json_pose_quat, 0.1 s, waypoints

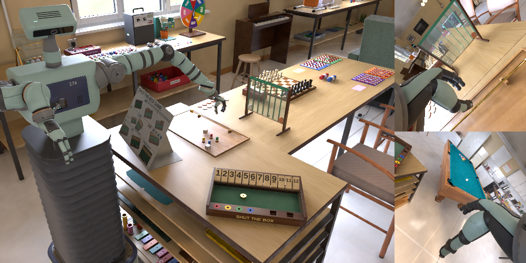R 429 -174 383, 0 0 -100, 100 0 0, 81, tips 13 -10 103, 20 89 104, 5 90 105. L 175 817 114, 0 0 -100, -1 -100 0, 33, tips 13 -16 104, 20 -62 106, 6 -62 105. Base. Camera 1357 -458 973, -64 59 -50, 68 74 1
{"right": {"position": [0.429, -0.174, 0.383], "rotation": [0.001, 0.707, 0.707, 0.000], "gripper": 0.081, "thumb": [0.013, -0.010, 0.103], "index": [0.020, 0.089, 0.104], "middle": [0.005, 0.090, 0.105]}, "left": {"position": [0.175, 0.817, 0.114], "rotation": [0.001, -1.000, 0.007, -0.002], "gripper": 0.033, "thumb": [0.013, -0.016, 0.104], "index": [0.020, -0.062, 0.106], "middle": [0.006, -0.062, 0.105]}, "base": [0.000, 0.000, 0.000]}

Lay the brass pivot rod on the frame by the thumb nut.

{"right": {"position": [0.430, -0.174, 0.382], "rotation": [-0.001, 0.707, 0.707, -0.001]}, "left": {"position": [0.177, 0.817, 0.114], "rotation": [0.000, -1.000, 0.014, -0.003], "index": [0.020, -0.061, 0.105]}, "base": [-0.070, -0.001, 0.000]}
